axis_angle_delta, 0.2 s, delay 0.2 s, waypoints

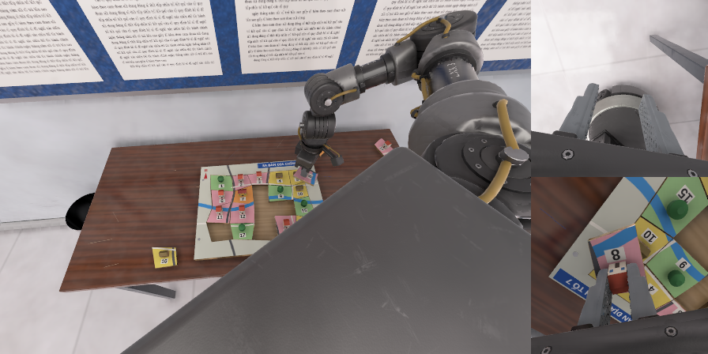R 362 -401 858, 0 0 -100, -38 92 0, 18. L 396 503 879, 0 0 -100, 60 -80 0, 44. Base. Head -37 57. Camera 107 -42 1471, 43 -32 -84, -60 -80 0

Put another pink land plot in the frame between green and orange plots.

right position: 4.7 11.0 -0.3; rotation: 0.00 0.00 -1.00 40.5; gripper: 1.2
left position: -0.1 0.1 0.0; rotation: 0.01 -0.03 1.00 0.5
base: 0.0 0.0 0.0
head: 0.9 0.0
